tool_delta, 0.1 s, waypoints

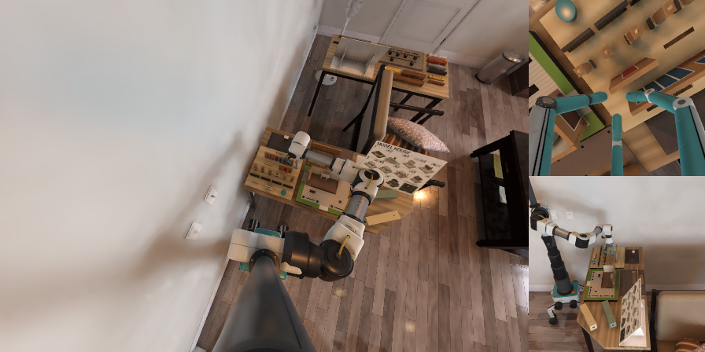R 192 1087 506, 1 100 0, -12 0 99, 33, tips 0 -23 199, 20 11 199, -20 12 199. Base. Camera 1213, 0 93 36, 100 0 0

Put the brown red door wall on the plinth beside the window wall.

R535510514501501550501t500500500i500500500m500500500 B500500500
